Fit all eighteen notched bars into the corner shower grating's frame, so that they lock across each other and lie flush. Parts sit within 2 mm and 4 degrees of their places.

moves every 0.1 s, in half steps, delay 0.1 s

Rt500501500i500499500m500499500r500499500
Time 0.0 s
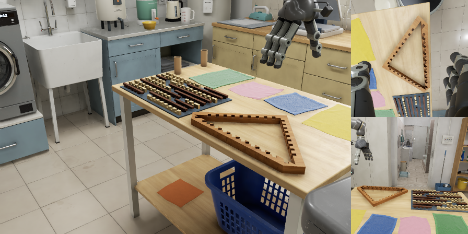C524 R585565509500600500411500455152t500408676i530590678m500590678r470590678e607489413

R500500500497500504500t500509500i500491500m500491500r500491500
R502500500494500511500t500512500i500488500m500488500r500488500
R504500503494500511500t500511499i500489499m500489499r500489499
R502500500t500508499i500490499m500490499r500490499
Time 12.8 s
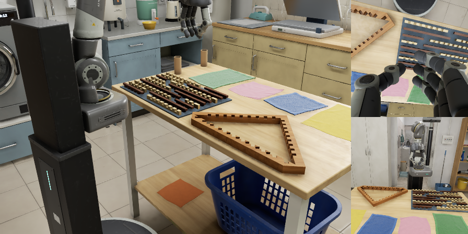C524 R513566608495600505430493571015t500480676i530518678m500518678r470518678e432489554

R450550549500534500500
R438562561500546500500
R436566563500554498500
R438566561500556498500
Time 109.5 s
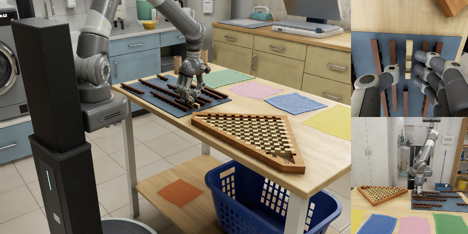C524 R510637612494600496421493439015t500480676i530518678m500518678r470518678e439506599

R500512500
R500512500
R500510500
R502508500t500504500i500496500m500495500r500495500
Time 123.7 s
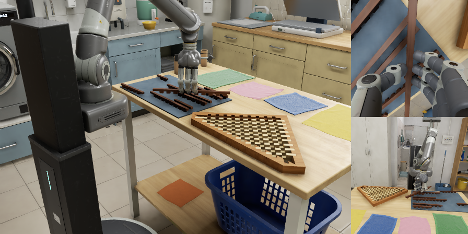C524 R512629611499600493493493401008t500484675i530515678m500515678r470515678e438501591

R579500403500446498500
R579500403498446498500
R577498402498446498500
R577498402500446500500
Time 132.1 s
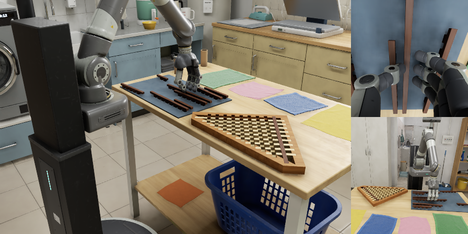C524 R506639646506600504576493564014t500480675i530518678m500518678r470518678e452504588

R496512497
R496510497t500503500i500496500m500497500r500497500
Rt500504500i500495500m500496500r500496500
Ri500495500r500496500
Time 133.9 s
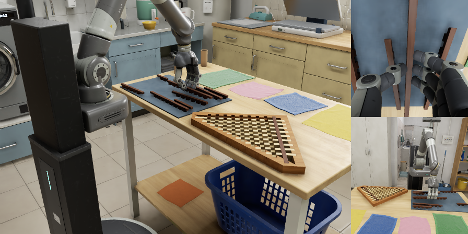C524 R506633643506600504577493563008t500484675i530515678m500515678r470515678e450501584

R555478417500512500500
R564490398500516500500
R569498391500520500500
R570500387500524500500
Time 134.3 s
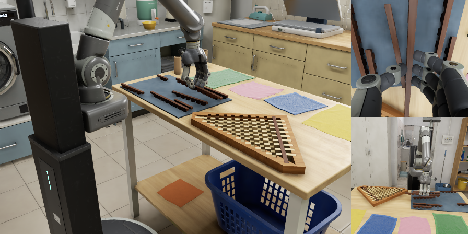C524 R519629624506600504584493554008t500484675i530515678m500515678r470515678e452499576

R569500389500526500500
R569500389498526500500
R571500389498526498500
R571498389500528498500
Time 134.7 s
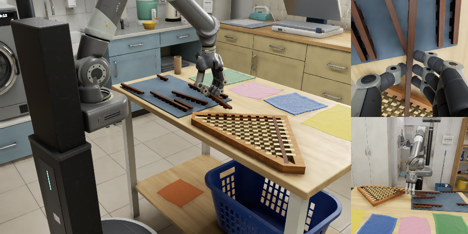C524 R534629599507600503593493537008t500484675i530515678m500515678r470515678e458499569

R570500387500528500500
R571500389498526498500
R571500389498526498500
R569498389500526498500
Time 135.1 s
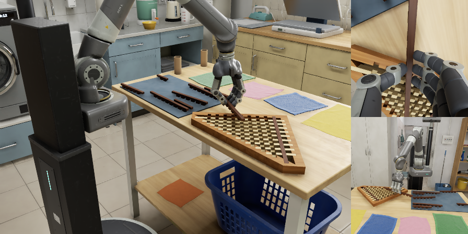C524 R548629577508600502598492519008t500484675i530515678m500515678r470515678e464502566

R569500389500526498500
R571500389498524498500
R569500391498522500500
R564504396500518498500
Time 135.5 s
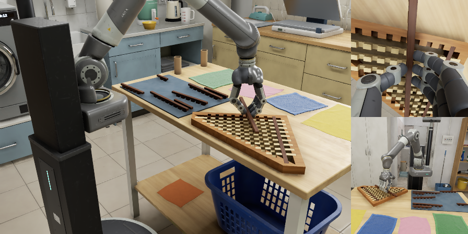C524 R566629549508600500600492497008t500484675i530515678m500515678r470515678e478510558

R559512406500514498500
R543520432498510498500
R526524461498506498500
R508516485
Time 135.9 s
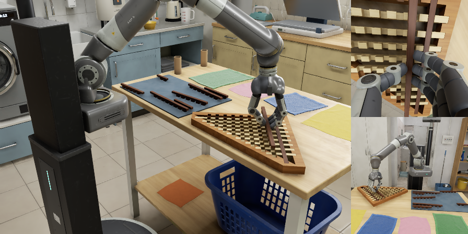C524 R577633531508600499599492487008t500484675i530515678m500515678r470515678e488518552

R501504496
hold
hold
hold
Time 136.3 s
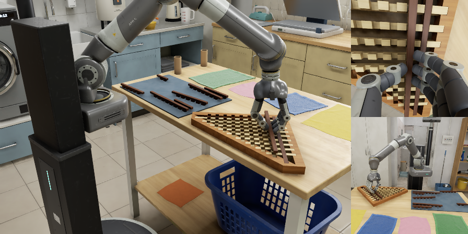C524 R578634530509600499599491487008t500484675i530515678m500515678r470515678e488518552

hold
R498504500
R498508500500500498500
R498512500
R500512500
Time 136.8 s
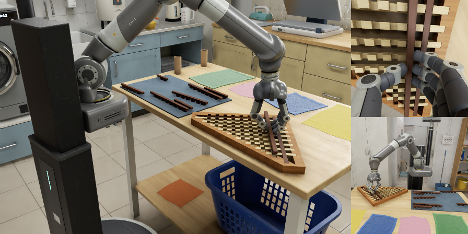C524 R578635530510600499599490487008t500484675i530515678m500515678r470515678e488518552

R500510500
R500506500
R498506500
R500508500
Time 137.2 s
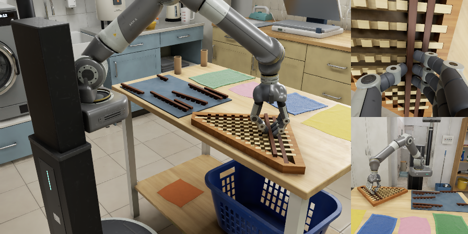C524 R578637530510600499599490487008t500484675i530515678m500515678r470515678e488519552

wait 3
Rt500511496i500493498m500494498r500494498
Rt500505498i500497499m500497499r500497499
Rt500499500i500501500m500501500r500501500
Rt500498500i500502500m500502500r500502500
Rt500497500i500503500m500503500r500503500
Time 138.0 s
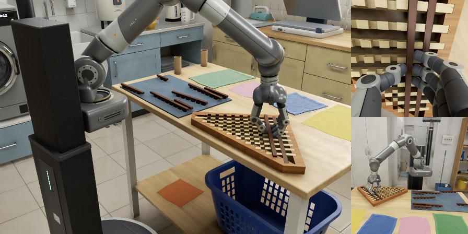C524 R578638530510600499599490487009t500483675i530515678m500515678r470515678e489519552

Rt500497500i500503500m500503500r500503500
Ri500503500m500503500
Rt500497500r500502500
hold
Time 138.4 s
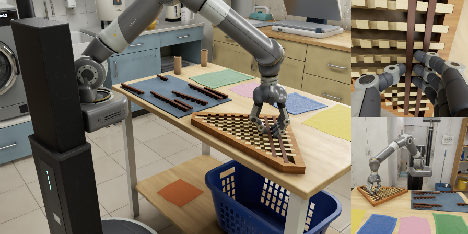C524 R578638530510600499599490487016t500479675i530518678m500519678r470519678e489519552

Ri500502500
R500500500t500498500
R498486502i500503500
R495468505500502500500
R481462519500510500500t500500501r500501500
R460466538500520500500i500499500m500499500r500499500
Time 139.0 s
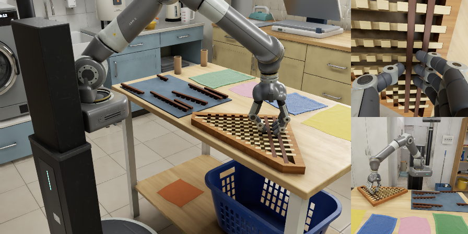C524 R577633531510599498598490485018t500478675i530521678m500519678r470519678e485515553

R440476560500532500500t500501500i500499500m500499500r500499500
R424486576500544502500m500500501r500500501
R415496582500554502500t500503499i500499500m500499500r500499500
R412500586500560502500t500500501
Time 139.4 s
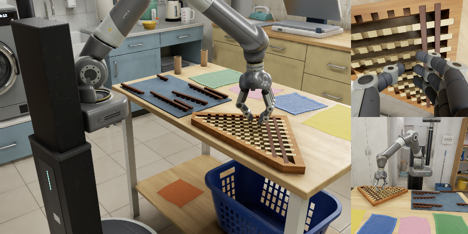C524 R563629545509599496590490459017t500478675i530520678m500519678r470519678e472506564

R412500586502564502500t500502500
R412500586502568502500t500505498i500497499m500497499r500497499
R412500586499572504500t500501500i500501500m500501500r500500501
R412500586499574504500i500499500m500500501r500500501
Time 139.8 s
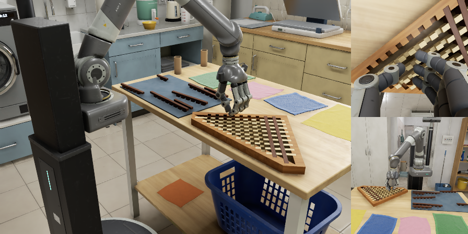C524 R543629564506600493558491419013t500481675i530519678m500517678r470517678e458501575

R412500586502574502500r500501500
R412500586502574502500
R412500586500574502500
R414502586500574502500m500500499
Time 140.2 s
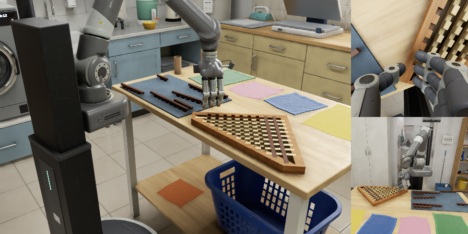C524 R523629583501600492505492400015t500480676i530518678m500518679r470518678e444498582

R412502586502572500500
R413500584502568500500
R413500584502564502500
R415500584500560502500
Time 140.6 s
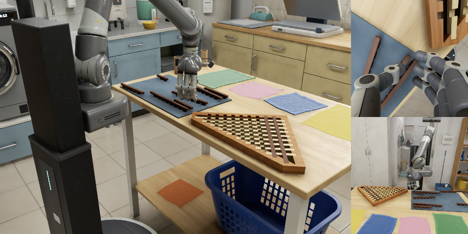C524 R503629602497600494453493412015t500480676i530518678m500518678r470518678e431497586

R419506579500550502500
R425514572502542500500
R446522551502530500500
R467530531502516502500
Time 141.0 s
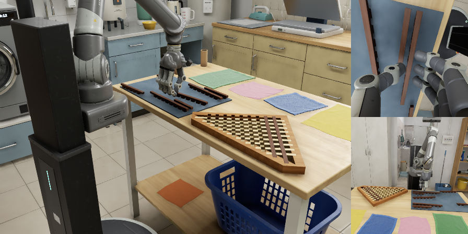C524 R486631619496600495424494435015t500480676i530518678m500518678r470518678e421498590

R486524514500506502500
R497510504500502500500
hold
hold
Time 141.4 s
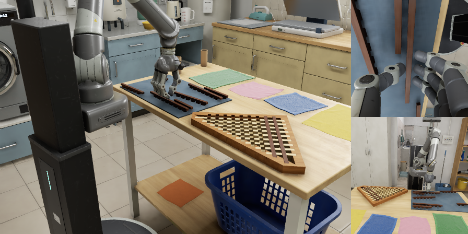C524 R483635622495600495421493439015t500480676i530518678m500518678r470518678e421499593

R500510498
R498520498
R498522500
R500518500502500500500
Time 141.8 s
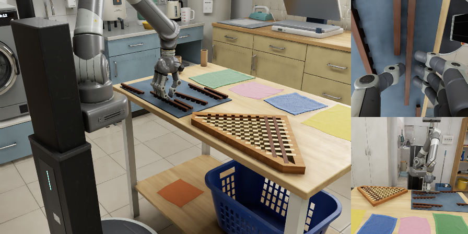C524 R482638621495600495421493439015t500480676i530518678m500518678r470518678e422501595

R500514500
R500510500t500504500i500497500m500497500r500497500
R500506500t500505500i500496500m500496500r500496500
Ri500496500
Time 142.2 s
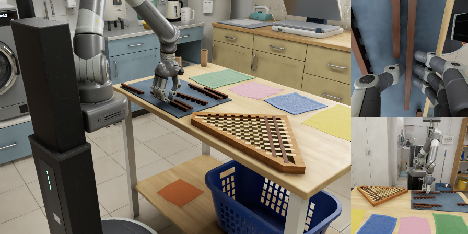C524 R482641622494600496421493439013t500481676i530517678m500517678r470517678e423502597

Rt500499500i500496500m500499500r500501500
Rt500503499i500499500r500499500
Rt500509496i500497498m500496498r500496498
Rt500515494i500495498m500494498r500493498
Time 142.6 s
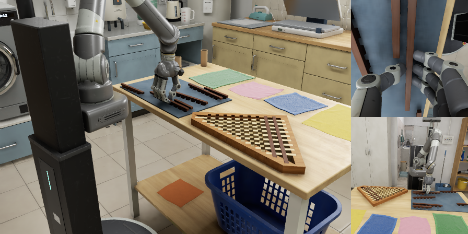C524 R482641621494600496421493439011t500482676i530515678m500516678r470516678e423502597

Ri500494497m500493497r500493497
Rr500493498
Ri500493498
Ri500493498
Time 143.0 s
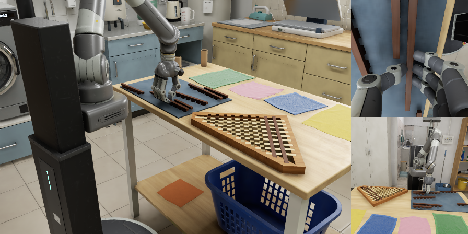C524 R482641621494600496421493439008t500484675i530515677m500515677r470516678e423502597

hold
hold
R500482500
R502466498
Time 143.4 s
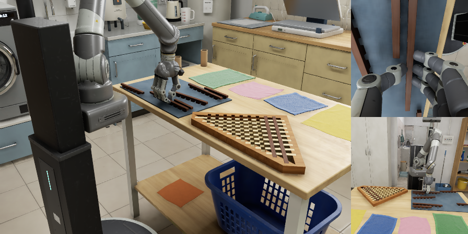C524 R482641621494600496421493439008t500484675i530515678m500515677r470516678e422501596

R507456493500496500500
R517456482500490500500
R538466461498478500500
R560476438498466502500
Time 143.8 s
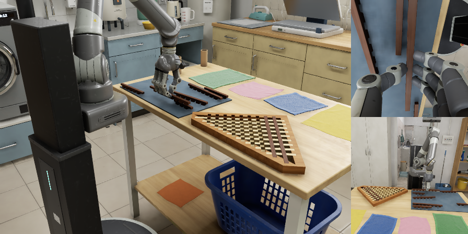C524 R485631619495600496425494434008t500484675i530515678m500515677r470516678e423497588

R576488423500452502500
R586496414500442500500
R586500410498436500500
R586500412498430500500
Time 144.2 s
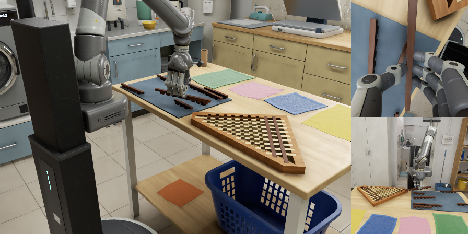C524 R503629601496600494456493411008t500484675i530515678m500515677r470516678e434497584

R584500414498426498500
R584498414500426498500
R580500415500426498500
R579500419498426498500
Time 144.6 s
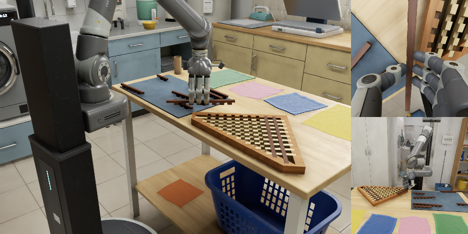C524 R522629581500600493511493401008t500484675i530515678m500515677r470516678e447498579

R579498419498428498500
R577498419500428500500
R579500417500428498500
R582500415500430498500
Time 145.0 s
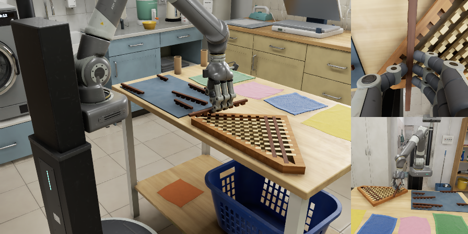C524 R537629565504600494557493418008t500484675i530515678m500515677r470516678e456500574

R582498413500432498500
R584500412500434498500
R582502413500442498500
R577506421500452498500
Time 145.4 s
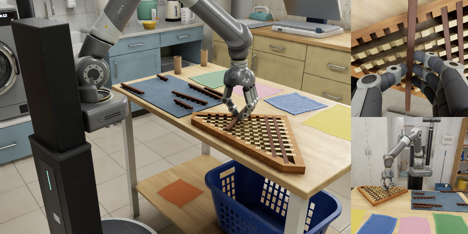C524 R558629544507600497593493463008t500484675i530515678m500515677r470516678e474507560

R562514439500464498500
R538522459501476496500
R521522479501488496500
hold
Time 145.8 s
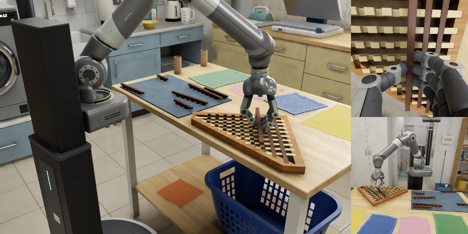C524 R570633531508600499599492486008t500484675i530515678m500515677r470516678e483513553

hold
hold
R500500500498500500500
R500500500
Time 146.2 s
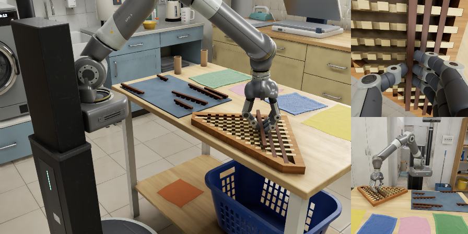C524 R570634531509600499599491487008t500484675i530515678m500515677r470516678e483513554

hold
R498502500
R496508499
R496512499500502498500
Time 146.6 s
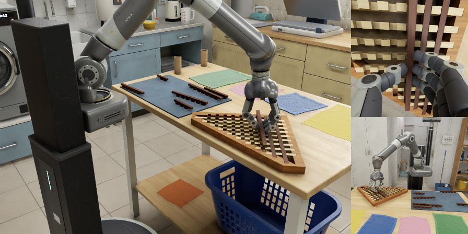C524 R570634531509600499599491487008t500484675i530515678m500515677r470516678e483513554

R498512500
R500510500
R500508500
R500506500
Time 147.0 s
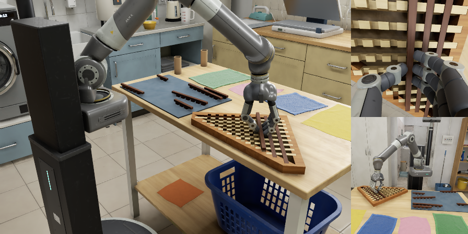C524 R570637531509600499599490486008t500484675i530515678m500515677r470516678e484514554

R498506500
R500506500
R500502500
hold
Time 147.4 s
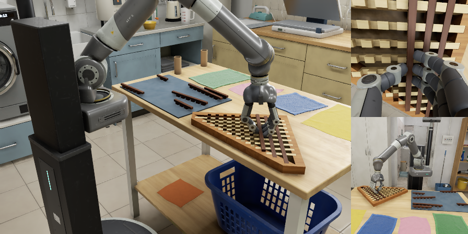C524 R570638531509600499599490486008t500484675i530515678m500515677r470516678e484514554

hold
Rt500507498i500496499m500496499r500496499
Rt500501500i500499500m500499500r500499500
Rt500499500i500501500m500501500r500501500
Rt500497500i500503500m500503500r500503500
Rt500496500i500504500m500504500r500504500
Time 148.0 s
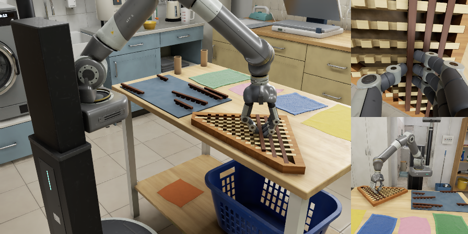C524 R570638531509600499599490486010t500483676i530516678m500517678r470517678e484514554

hold
Rt500496500m500501500
Ri500502500
Rt500497500
Ri500502500r500502500
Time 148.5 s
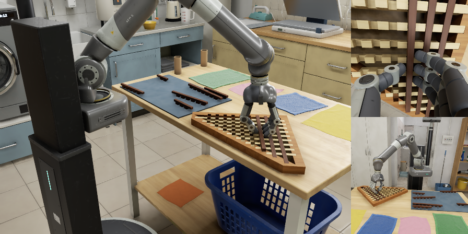C524 R570638531509600499599490486017t500479675i530519678m500519678r470519678e484514554

Rt500498500i500502500
hold
R500490502i500502500r500502500
R499472506i500502500
R493462521500498500500i500501500r500501500
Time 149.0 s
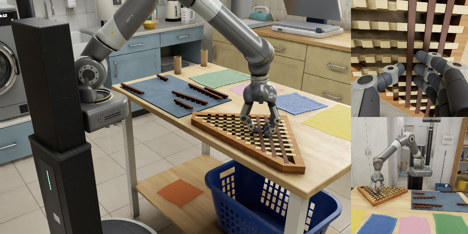C524 R570635532510600499599490486018t500478675i530521678m500519678r470521678e482513554

R480464550500494502500m500501500r500499500
R472472581500488502500m500500501r500500501
R462486605500484502500t500504499i500498499m500498499r500498499
R456496619500482500500t500499500i500501500m500499500r500499500
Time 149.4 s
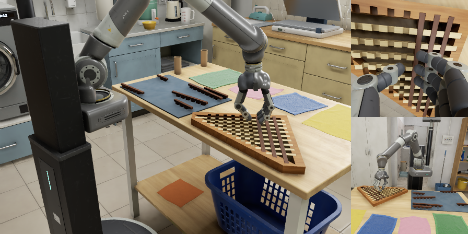C524 R565629545509600499599491493019t500478675i530521678m500520678r470521678e477509558

R456498621500478500500t500505499i500498500m500497499r500497499
R455498623500476502500t500509497i500495499m500495498r500495498
R455500623500476502500t500512496i500494498m500494498r500494498
R456502621500476502500t500497502i500501501m500501501r500501501
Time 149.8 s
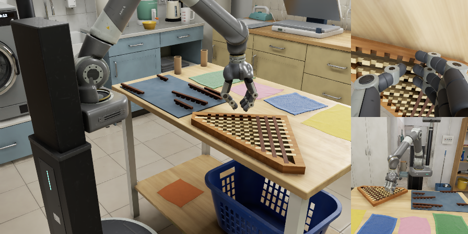C524 R554629575509600501599491512006t500485673i530517677m500515676r470516676e467504568

R456500621500474502500t500499501i500501501m500501501r500500501
R458500621500474502500t500493504m500504502r500502502
R457500623502474502500t500496502i500500501
R455500623502474502500
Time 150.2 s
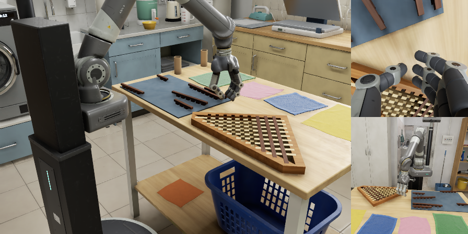C524 R544629603508600502595492531012t500482676i530518678m500517678r470518678e462503575

R456500621500476500500
R456500621500476500500t500499500
R455500623502478502500
R458504617502480502500
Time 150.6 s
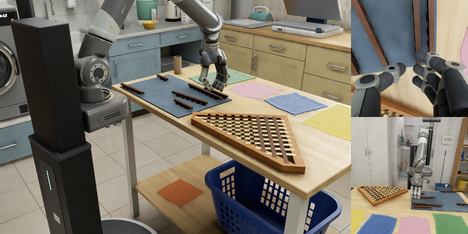C524 R535629626507600503588493547014t500480676i530518678m500518678r470518678e460505582

R461510609500484500500
R466518590500488500500
R477528559502492500500
R490528529502496500500
